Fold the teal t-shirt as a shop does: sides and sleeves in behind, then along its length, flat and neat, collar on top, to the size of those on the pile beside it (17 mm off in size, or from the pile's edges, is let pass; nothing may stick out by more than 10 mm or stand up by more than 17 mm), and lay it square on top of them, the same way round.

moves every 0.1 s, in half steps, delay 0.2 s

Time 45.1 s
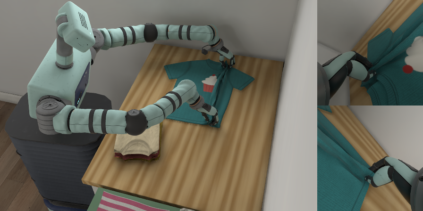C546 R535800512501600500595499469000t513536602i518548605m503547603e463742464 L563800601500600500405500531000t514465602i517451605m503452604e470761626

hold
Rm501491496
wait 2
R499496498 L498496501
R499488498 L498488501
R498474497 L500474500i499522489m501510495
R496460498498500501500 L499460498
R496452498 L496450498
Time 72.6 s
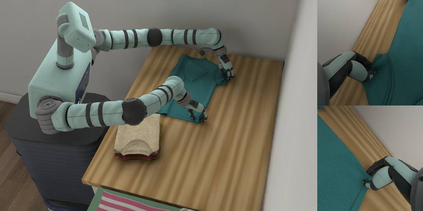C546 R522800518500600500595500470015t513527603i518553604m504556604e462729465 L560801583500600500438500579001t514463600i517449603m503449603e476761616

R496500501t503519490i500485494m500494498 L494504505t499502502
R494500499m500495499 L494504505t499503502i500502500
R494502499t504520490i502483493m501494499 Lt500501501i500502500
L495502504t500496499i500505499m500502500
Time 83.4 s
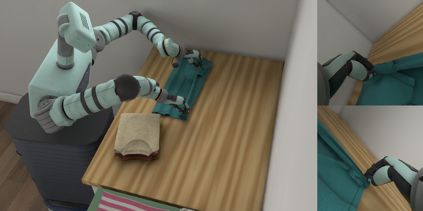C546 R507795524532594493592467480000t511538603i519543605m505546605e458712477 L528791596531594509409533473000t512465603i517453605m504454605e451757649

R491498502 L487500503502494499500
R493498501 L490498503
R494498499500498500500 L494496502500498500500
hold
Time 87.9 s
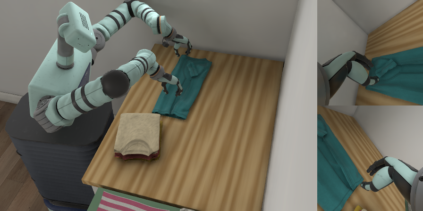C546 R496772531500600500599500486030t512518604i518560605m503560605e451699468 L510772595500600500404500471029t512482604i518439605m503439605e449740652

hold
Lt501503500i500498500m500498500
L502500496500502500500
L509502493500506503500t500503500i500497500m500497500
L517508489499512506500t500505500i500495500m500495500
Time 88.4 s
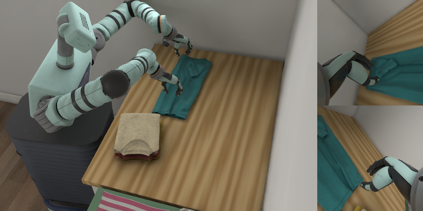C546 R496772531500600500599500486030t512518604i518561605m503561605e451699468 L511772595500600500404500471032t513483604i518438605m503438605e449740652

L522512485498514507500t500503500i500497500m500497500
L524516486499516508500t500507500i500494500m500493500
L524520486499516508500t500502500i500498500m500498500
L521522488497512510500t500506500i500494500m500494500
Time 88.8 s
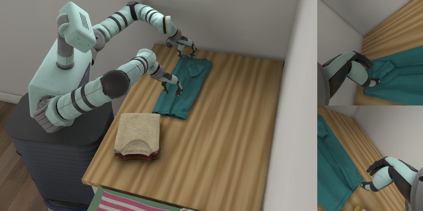C546 R496772531500600500599500486030t512518604i518561605m503561605e451699468 L515775593495600499402495480040t513487604i518434605m503434605e452744650

L518524491497508510500
L513526494499504508500
L510528497500502510500
L510532500500500510500
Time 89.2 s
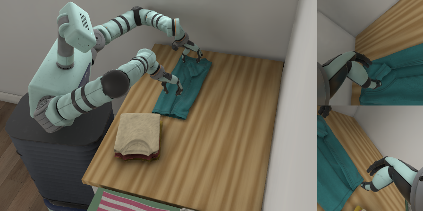C546 R496772531500600500599500486030t512518604i518561605m503561605e451699468 L520781591487599498402486489052t512493604i518428605m503428605e456750646

L507534499499500508500
L503530500
L497526500
L496520498
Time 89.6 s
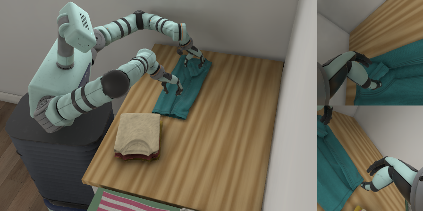C546 R496772531500600500599500486030t512518604i518561605m503561605e451699468 L522789591479598498403479489054t512494604i518428605m503427605e458754644

L496516498
L496510498
L496506498
L496502498
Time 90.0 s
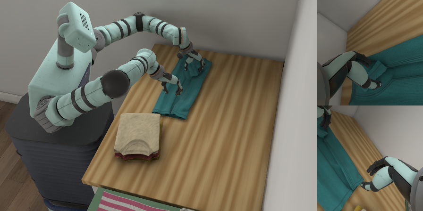C546 R496772531500600500599500486030t512518604i518561605m503561605e451699468 L522794591480598498403480489054t512494604i518428605m503427605e457757644

hold
hold
hold
L490498497
L485498497
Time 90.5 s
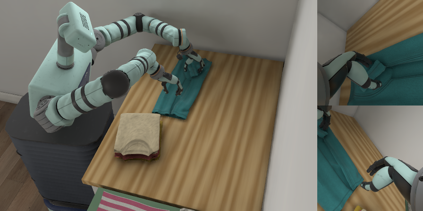C546 R496772531500600500599500486030t512518604i518561605m503561605e451699468 L522795591480598498403480489054t512494604i518428605m503427605e457757644

L483496498
L482496497
L482494497
L482492497
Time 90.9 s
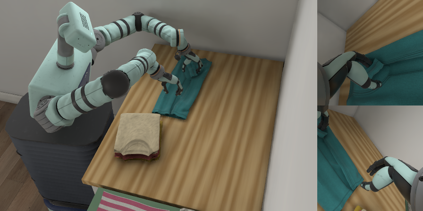C546 R496772531500600500599500486030t512518604i518561605m503561605e451699468 L519795591480598498403480489054t512494604i518428605m503427605e456757645

L482490497
L483488498
L483486498
L482486497
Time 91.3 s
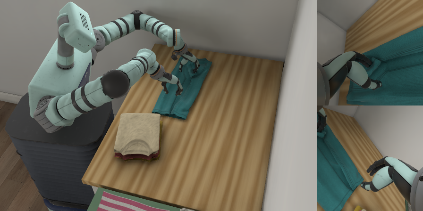C546 R496772531500600500599500486030t512518604i518561605m503561605e451699468 L515794590480598498403480489054t512494604i518428605m503427605e455755647

L480486498
L480486498e497500500
L479490496
L478494495
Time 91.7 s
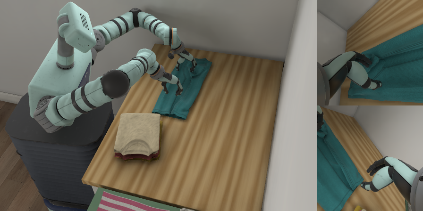C546 R496772531500600500599500486030t512518604i518561605m503561605e451699468 L512792590480598498403480489054t512494604i518428605m503427605e453753648

L479498496
L479500496
L478502497
L478504497
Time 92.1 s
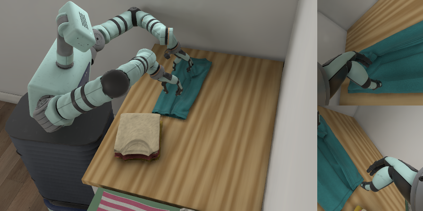C546 R496772531500600500599500486030t512518604i518561605m503561605e451698468 L507791589480598498403480489054t512494604i518428605m503427605e452752649

L478504497
L479502496
L488500497
hold
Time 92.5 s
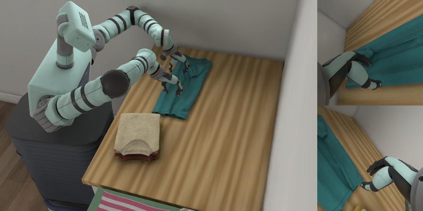C546 R496772531500600500599500486030t512518604i518561605m503561605e451698468 L503793589480598498403480489054t512494604i518428605m503427605e449751651

hold
hold
L499488498t500498500i500502500m500502500
L499480498500502497500t500497500i500503500m500503500
L503472498501502494500t500495500m500501500
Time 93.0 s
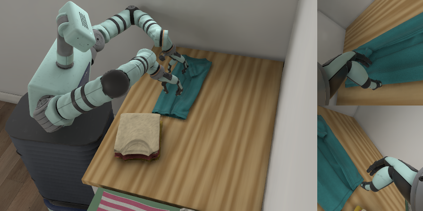C546 R496772531500600500599500486030t512518604i518561605m503561605e451698468 L502793589480598498403480489054t512494604i518428605m503427605e449751651

L507466499501500494500t501488500i500507500m500503500
L510468500501500492500t500499500i500501500m500501500
L516472500501500489500t500491499i500507499m500505499
L523474500501500489500t500502500i500501500m500502500
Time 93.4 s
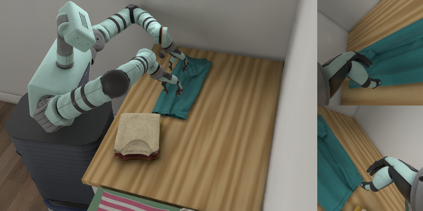C546 R496772531500600500599500486030t512518604i518561605m503561605e451698468 L503788589483598498402482490045t513488604i518432605m503430605e449749651

L528478500501500489500t500497500i500502500
L532484502501500489500t501491499i500506500m500503500
L532488502501500489500t500501500i500500501m500501500
L527490502501500492500t500498500i500502500m500502500
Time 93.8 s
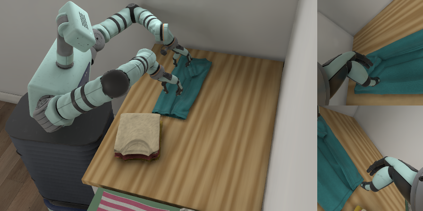C546 R496772531500600500599500486030t512518604i518561605m503561605e451698468 L509783589491600499401491490038t513485604i518435605m503433605e450748651

L522492503501500492500t499505501i500498500m500502500
L516496500
L512496498500500497500
L507496499500500497500
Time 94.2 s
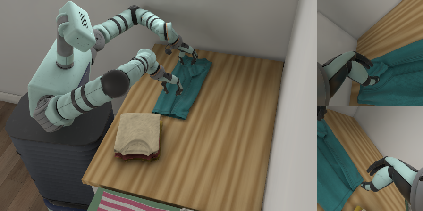C546 R496772531500600500599500486030t512518604i518561605m503561605e451698468 L516782590497600500401497490033t513482604i518438605m503435605e452750649

hold
hold
hold
L502496496500498503500i500501500m500501500
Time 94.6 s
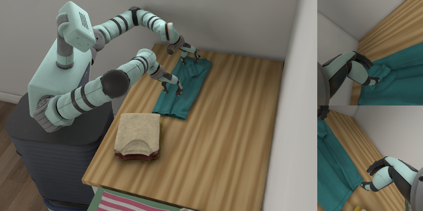C546 R496772531500600500599500486030t512518604i518561605m503561605e451698468 L518782590499600500401499490036t513485605i518436605m503436605e453751649

L507496492501496507500t500499500m500502500
L512498490499496511500t500495499i500503500m500501500
L517500486498494514500t500498500i500502500m500501500
L520500487498492517500t500496500i500502500
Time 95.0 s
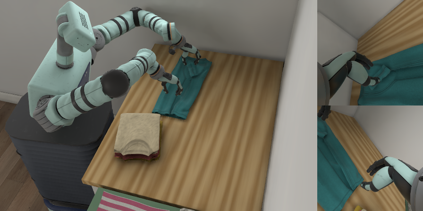C546 R496772531500600500599500486030t512518604i518561605m503561605e451698468 L519782589495600500401495488034t513484605i518437605m503437605e454751647

L520502487496492521500t501492499i500505499m500503500
L518506488496494521500t500499500i500501500m500500501
L517508489498494520500t500495499i500504500m500502500
L514510492496494521500t500503500i500499500m500502500
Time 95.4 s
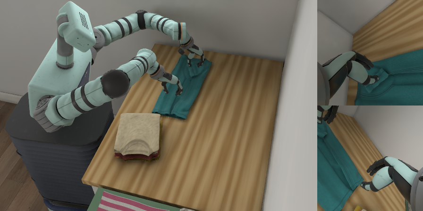C546 R496772531500600500599500486030t512518604i518561605m503561605e451698468 L524783587480598496404480483025t513478604i518441605m503439605e461751641

L511512494495496519500t500501500i500501500m500503500
L505514496495498519500t500499500i500501500m500501500
L503516498496500521500t500493499i500505499m500502499
L502520499497500518500t500499500i500501500m500501500e516518475
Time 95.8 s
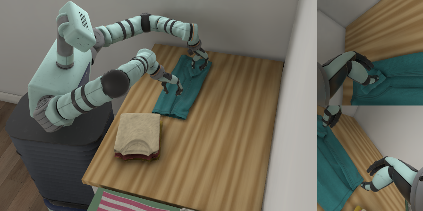C546 R496772531500600500599500486030t512518604i518561605m503561605e451698468 L527786585465593492409464480024t513479604i518442605m503441605e466752635

L499526498497500515500t500493498i500505499m500504499
L497524500499500511500t500503501i500498501m500501501
L497516500
L494510499
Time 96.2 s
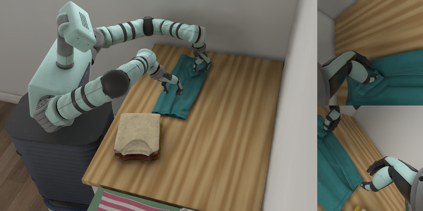C546 R496772531500600500599500486030t512518604i518561605m503561605e451698468 L527792585452587490415451482016t513473603i518446604m503444605e469755631

L493506498i500499500
L492502496
L490498497t500499500i500501500m500501500
L490496497t500495499i500504499m500503499
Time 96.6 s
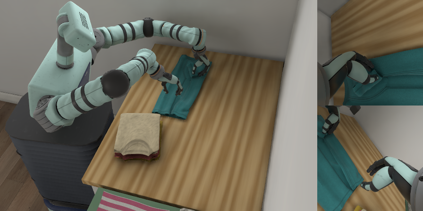C546 R496772531500600500599500486030t512518604i518561605m503561605e451698468 L526795585452587490415451482022t513477604i518443605m503443606e469756631

L490496497t500498500i500502500
Lt500496499i500503499
L493496498t501487496i499508498m500505499
L493494498t500497500i500503500m500504500
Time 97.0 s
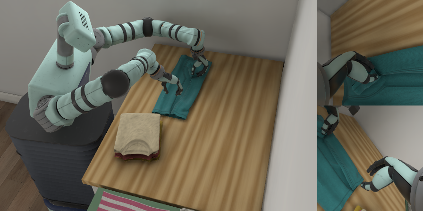C546 R496772531500600500599500486030t512518604i518561605m503561605e451698468 L525795585452587490415451481016t513475604i518446605m503446605e468756631

Li500501501
L496494498t500500501i500501500m500501500
Lt502484494i499511496m500506498
Lt504471485i499519491m501510495
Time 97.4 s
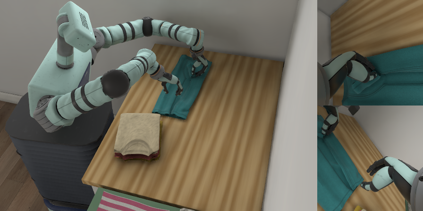C546 R496772531500600500599500486030t512518604i518561605m503561605e451698468 L524795585452587490415451482008t513470604i518449605m503449605e468756632

Lt504473484i499518491m501510495
Lt503479487m500507497
Lt504482489
Lm500504499
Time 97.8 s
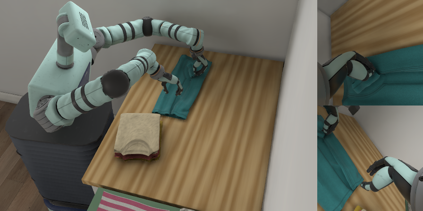C546 R496772531500600500599500486030t512518604i518561605m503561605e451698468 L524795585452587490415451482000t512456599i519455603m504457601e468756632

Lt504482489i498516492m501505498
hold
Li498517492
Li499518491
Lt504481488m500506498
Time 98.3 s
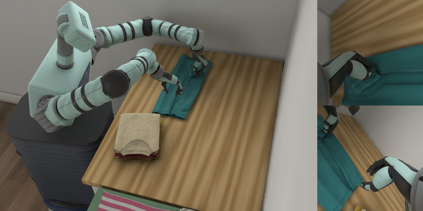C546 R496772531500600500599500486030t512518604i518561605m503561605e451698468 L524795585452587490415451482000t512456599i517455604m504458602e468756632

L499494498t504482489
L500490500500500497500t503488494i499513494m499503500
L501486502501500492500t501502501i500503498m499497501
L504480502503500488500t500512505i500496501m499492503
L505476503503500485500t500514504i500495501
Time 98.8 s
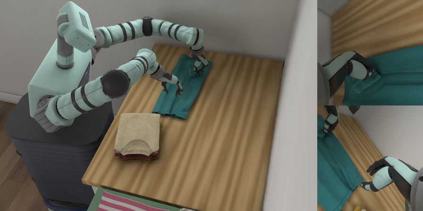C546 R496772531500600500599500486030t512518604i518561605m503561605e451698468 L524794585453588490414452481000t513457600i518455604m504459603e468756632

L505480509503500482500m500493502
L504486512504500479500
L503490513504500476500
L500494516506500475500
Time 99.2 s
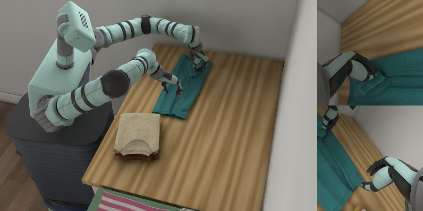C546 R496772531500600500599500486030t512518604i518561605m503561605e451698468 L526790587465593492409464480006t512470604i518450605m504451605e466755635

L499498518506500475500
L501500520504500476500
L501502517504500479500
L498504514503500482500
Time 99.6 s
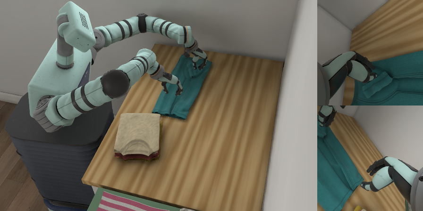C546 R496772531500600500599500486030t512518604i518561605m503561605e451698468 L528790591483598496404482479008t512471604i518450605m504450605e461756640

L499512511504500486500
L497518510504500489500
L497518505501500492500
L497518502501500494500
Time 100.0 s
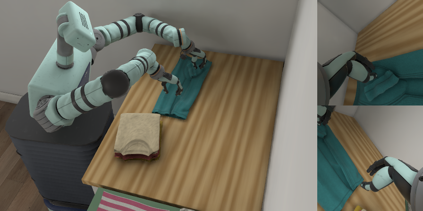C546 R496772531500600500599500486030t512518604i518561605m503561605e451698468 L529793594495600499402495479008t512471604i518450605m504450605e457758644

L497514502502500496500
L496510501
Lt500498500i499502500
Lt501494498i499504498m500502499
